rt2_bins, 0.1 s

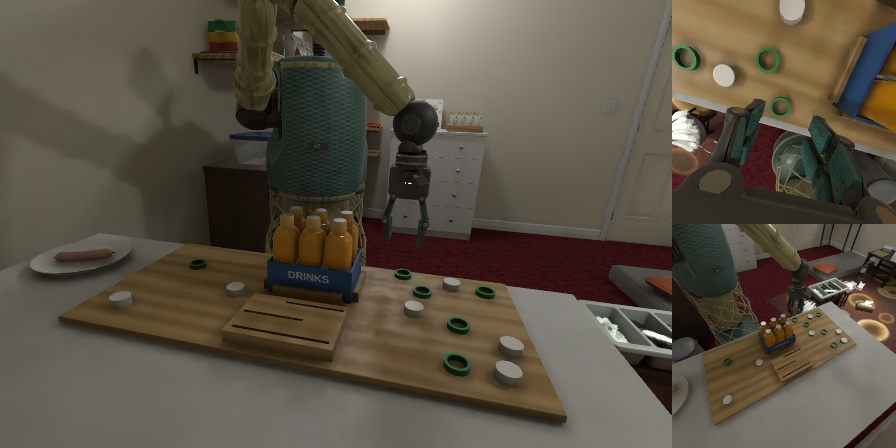R 679 180 118, -1 0 -100, -29 -96 0, 56. Camera 1374 -22 373, -95 7 -32, 6 100 3

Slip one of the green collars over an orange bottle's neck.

0 128 130 115 128 128 128 127
